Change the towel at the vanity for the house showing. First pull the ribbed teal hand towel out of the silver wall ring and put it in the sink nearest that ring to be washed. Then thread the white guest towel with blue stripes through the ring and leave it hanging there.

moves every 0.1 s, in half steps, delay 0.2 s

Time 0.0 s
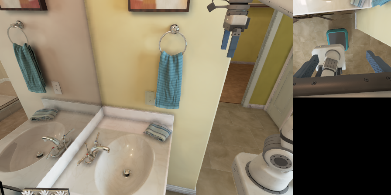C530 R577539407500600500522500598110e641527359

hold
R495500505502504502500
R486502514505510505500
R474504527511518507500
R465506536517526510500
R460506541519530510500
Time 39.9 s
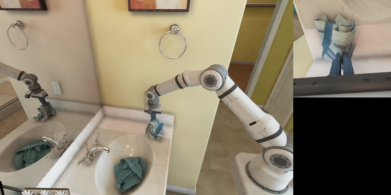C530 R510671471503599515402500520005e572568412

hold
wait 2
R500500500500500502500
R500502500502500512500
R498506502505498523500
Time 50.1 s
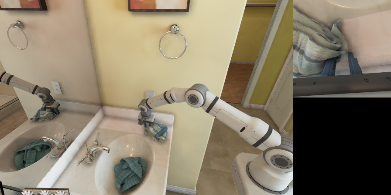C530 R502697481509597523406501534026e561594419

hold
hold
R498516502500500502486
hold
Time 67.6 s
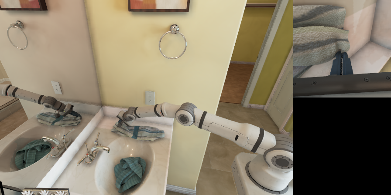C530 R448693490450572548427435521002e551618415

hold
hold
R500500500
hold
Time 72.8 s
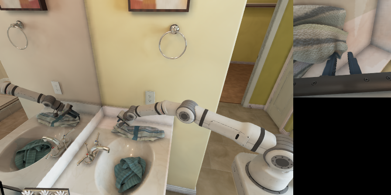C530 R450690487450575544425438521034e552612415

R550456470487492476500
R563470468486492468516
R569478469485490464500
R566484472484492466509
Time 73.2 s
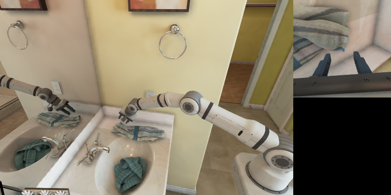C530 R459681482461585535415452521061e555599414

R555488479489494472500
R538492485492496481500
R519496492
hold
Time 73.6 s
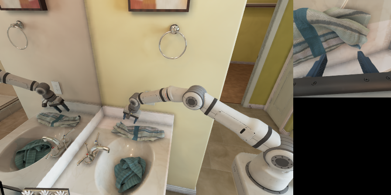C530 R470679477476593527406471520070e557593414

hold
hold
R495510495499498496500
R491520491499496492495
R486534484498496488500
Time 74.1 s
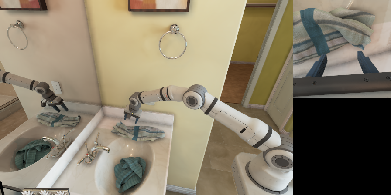C530 R470679477478594526406473519070e557594414

R482542482498496486494
R482546482498494486500
R486544486497494490500
R491538493499498494500
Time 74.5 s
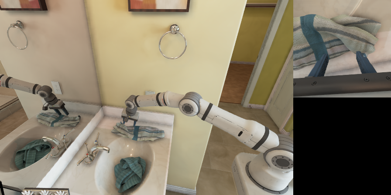C530 R467687473486596523403482517064e552607413

R495534495501500496500
R494530497
R496524499
R500512502
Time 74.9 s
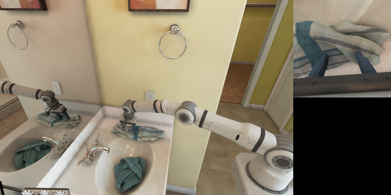C530 R465694472490597523402486515064e550617413

R502504502500500500497
R500504500500500500496
R500504500500500500490
R500504500500498500490
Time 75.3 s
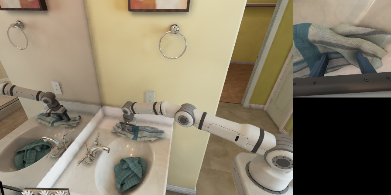C530 R465696472490597523402486516062e550619413

R500504502500498500496
hold
hold
R500502500
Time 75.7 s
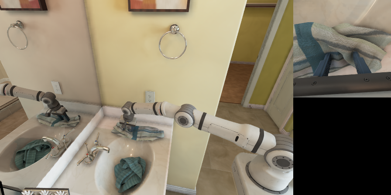C530 R465696472490597523402486515050e550620413

R500502500500500502490
hold
R500504502500500500497
hold
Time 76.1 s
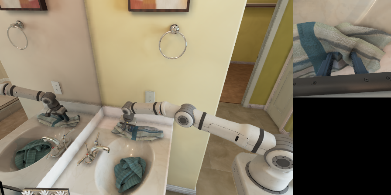C530 R465696472489597523402486515038e550619413

hold
R500502500
R500502500500500502490
R500504500
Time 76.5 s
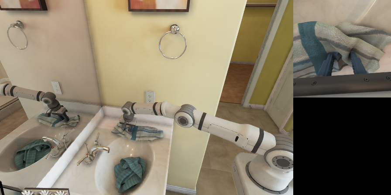C530 R465696472490597523402486515038e550620413

R500504500500502500497
hold
R500504500500500500500
hold
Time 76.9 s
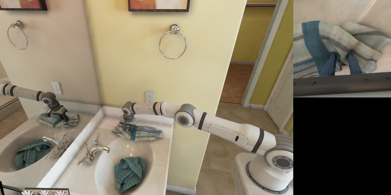C530 R465696472490597523402486515026e550620413

R500504500500500500490
hold
R500504500500500500496
hold
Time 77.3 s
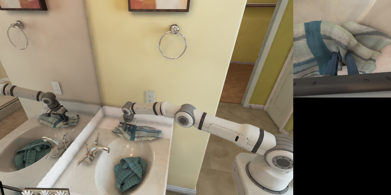C530 R465696472490597523402486515017e550620413

hold
hold
R500506500500500500493
R500506500500500500493
R500506500498500500495
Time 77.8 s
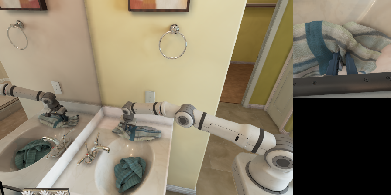C530 R465696472490597523402486515011e550619413

R500506500498500500495
hold
hold
hold
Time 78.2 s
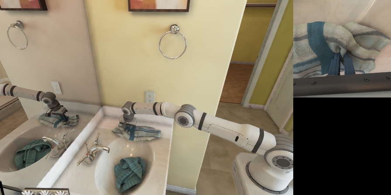C530 R465696472489597522402486515008e550620413

hold
R506494499
R510480497500502500500
R514460498500504500500
R519446496500504500500
R519436496500504500500
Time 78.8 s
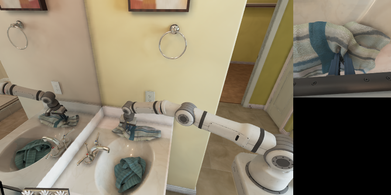C530 R466694472490597523402486516008e550613413

R521434497500504500500
R521436497500504500500
R519440496500504500500
R515452496
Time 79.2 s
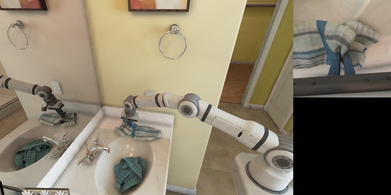C530 R470681471490597523403486518008e554599412

R510466497
R506484499500502500500
hold
R502500500500502500500
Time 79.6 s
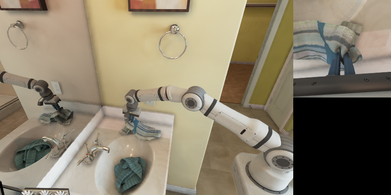C530 R473673471490597523403486519008e556592411

hold
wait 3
R504484497500502498500
R511464493499502496500
R515444492499500496500
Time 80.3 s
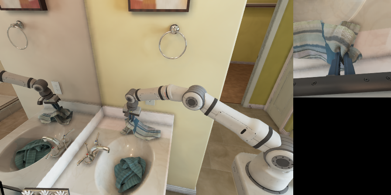C530 R473672471491597523403486520008e556591411

R519436490499500494500
R519442492
R513456494499502496500
R508478497
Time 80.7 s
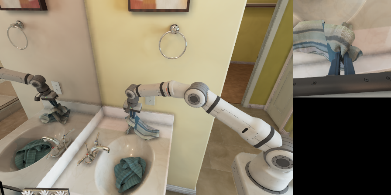C530 R476661469494597523403489520008e558584409

R502492498
hold
hold
hold
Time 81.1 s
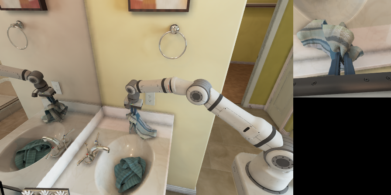C530 R478657468495597522403491521008e559583409

hold
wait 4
R500502500
R494512503
R487524508502500502500
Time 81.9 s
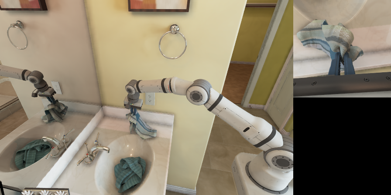C530 R478657468495597522403491521008e559583409

R478536513501500506500
R474542515501500508500
R472548515501500508500
R474550515503500508500
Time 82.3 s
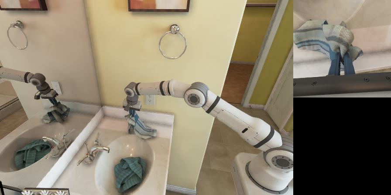C530 R474664470492597522403488520008e556590410

R476550515503502508500
R480548514503502508500
R484550512501500508500
R487548510501500508500
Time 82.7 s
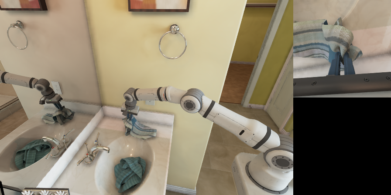C530 R469674473488596524404483520008e554599412

R489548511501500508500
R491548511501502506500
R493540509501502506500
R495530507501500506534
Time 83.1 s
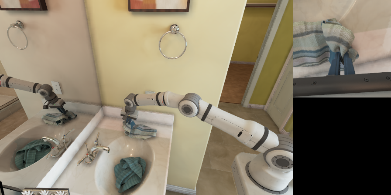C530 R466684475484596524404478520007e553606414

R498516504
hold
hold
hold
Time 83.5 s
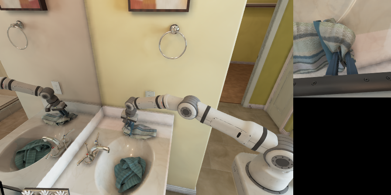C530 R465689477481595525405476520024e552608415

hold
R500498500500500500504
R504488499
R507474495498502498506
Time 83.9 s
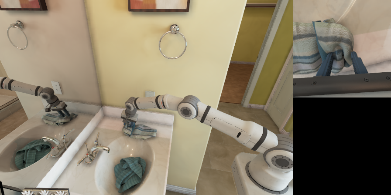C530 R465688477481595525405476520045e553608415

R513456494497504496500
R517448490493508493507
R528446487489512493500
R537452483485516492505
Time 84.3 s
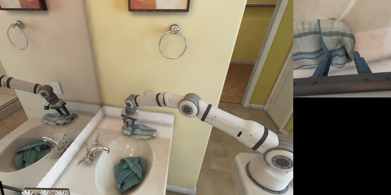C530 R468681475484596523405479523058e554603414

R547462478481522490500
R551472476479524489504
R553480477477526489500
R549480478479524491500
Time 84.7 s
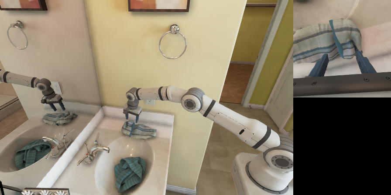C530 R476673471493599513408489538067e556595414

R541484483483520492500
R528488487489516494500
R517494492492520497500
R511498495496526498503
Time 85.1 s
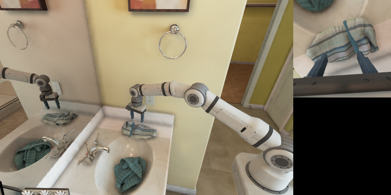C530 R484670468499600501415499552067e559590416

R508502497500534500500
R506502499500540500500
R508500499500542500500
R508500499500542500500
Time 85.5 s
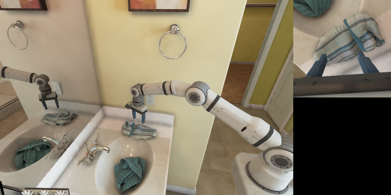C530 R486670467500600500431500573070e560588416

R508500499500540500500
R506500499500540500500
R508502499500540500500
R508502499500542500500
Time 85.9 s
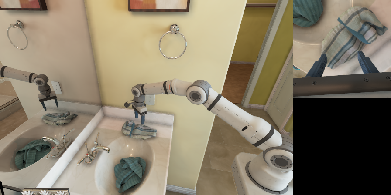C530 R488670467500600500452500588070e561587415

R508500497500542500500
R508500497500542498500
R506500499500540498500
R506500499500540500500
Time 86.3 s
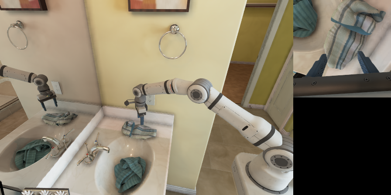C530 R489671466500600500480500598070e562585415

R508500499500540500500
R510500499500542500500
R508500497500542500500
R508502497500540500500
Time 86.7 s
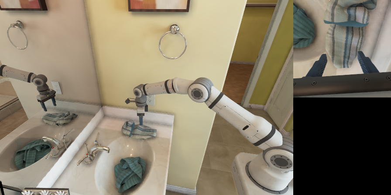C530 R491671466500600500508500600070e563583415

R508502497500540500500
R508500499500540500500
R508500499500542500500
R508502497500542500500
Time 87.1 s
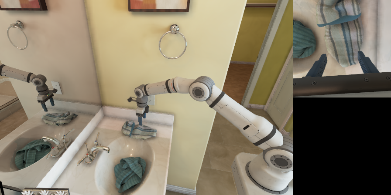C530 R492671466500600500537500593070e564582415

R508502497500540500500
R508502499500540500500
R508502499500542500500
R508502499500542500500
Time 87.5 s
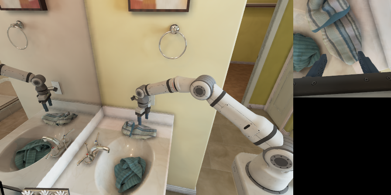C530 R494672465500600500562500579070e565580415

R508502497500540500500
R508502497500540500500
R508502499500540500500
R508502499500542500500
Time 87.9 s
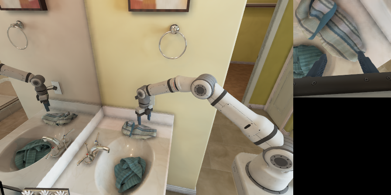C530 R496672465500600500582500557070e565579414

R508502497500542498500
R508502497500540498500
R508502497500540500500
R508502499500542500500
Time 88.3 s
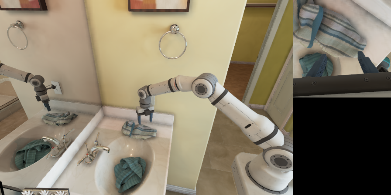C530 R497673465500600500595500531070e566578414

R508502499500542500500
R508502499500540500500
R508502499500536500500
R506500499500530500500
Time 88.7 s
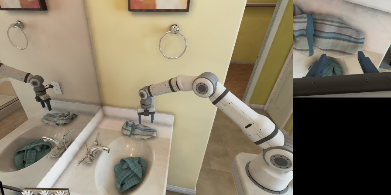C530 R499673464500600500600500502070e567576414

R504500499500518500500
hold
hold
hold
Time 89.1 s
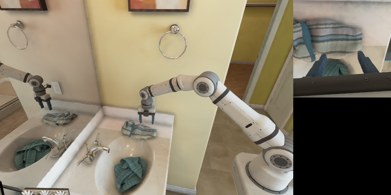C530 R500674464500600500599500488070e567576414

R496512503500502500500
R489526507500504500503
R482542512500506500500
R476552515500508500504
R478556515500508500500
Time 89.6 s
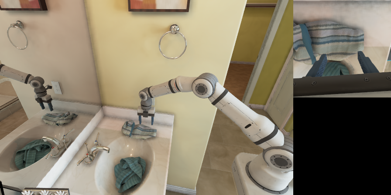C530 R497679466500600500599500485074e565580416

R480554514500508500500
R487548510
R489542507
R494536503502502500500
